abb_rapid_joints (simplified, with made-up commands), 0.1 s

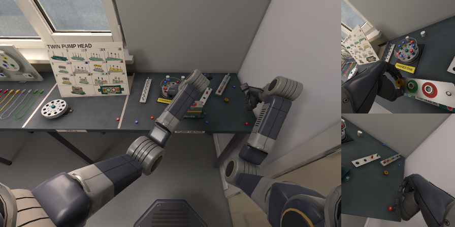R joints 12 35 13 92 -1 -91 -12, 550 -363 128, -1 1 -100, 97 -24 -1, 5, tips 17 32 107, 18 62 108, 6 43 74, -9 40 66, -21 39 59. L joints -35 55 -2 50 -33 -92 67, 603 -40 101, -1 0 -100, -81 -59 1, 25, tips 15 -26 124, 23 -67 125, 7 -66 125, -10 -40 64, -22 -40 56. Torso joints 582. Base. Head 0 52. Camera 109 -2 636, 61 0 -79, 0 -100 0
T_ROB_R: MoveAbsJ [11.8,35.1,13.5,92.1,-0.9,-90.7,-11.7], v10, fine, tool0;
T_ROB_R: g_MoveTo 5.4;
T_ROB_R: Set_thumb [17.3,32.1,106.6];
T_ROB_R: Set_index [18.3,61.8,107.8];
T_ROB_R: Set_middle [6.2,43.2,74.1];
T_ROB_R: Set_ring [-9.4,40.1,65.5];
T_ROB_R: Set_little [-21.2,38.9,59.5];
T_ROB_L: MoveAbsJ [-34.8,55.0,-2.0,49.9,-33.0,-92.0,67.4], v10, fine, tool0;
T_ROB_L: g_MoveTo 25.2;
T_ROB_L: Set_thumb [15.2,-26.4,124.2];
T_ROB_L: Set_index [23.4,-66.9,125.2];
T_ROB_L: Set_middle [6.6,-66.4,125.2];
T_ROB_L: Set_ring [-10.2,-40.4,63.5];
T_ROB_L: Set_little [-21.7,-40.3,56.4];
Set_torso [581.8];
Set_base [0.0,0.0,0.0];
Set_head [0.1,51.9];

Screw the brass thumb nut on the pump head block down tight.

T_ROB_R: g_MoveTo 4.7;
T_ROB_R: Set_thumb [17.4,32.6,105.7];
T_ROB_R: Set_index [18.2,61.8,107.9];
T_ROB_R: Set_middle [6.1,43.2,74.3];
T_ROB_R: Set_little [-21.0,38.9,59.6];
T_ROB_L: MoveAbsJ [-36.9,64.5,0.3,32.5,-37.4,-97.4,87.6], v800, fine, tool0;
T_ROB_L: g_MoveTo 25.5;
T_ROB_L: Set_thumb [15.2,-26.6,124.1];
T_ROB_L: Set_index [23.4,-67.0,125.2];
T_ROB_L: Set_middle [6.6,-66.0,125.2];
T_ROB_L: Set_ring [-10.2,-40.4,65.5];
T_ROB_L: Set_little [-21.7,-40.3,58.4];
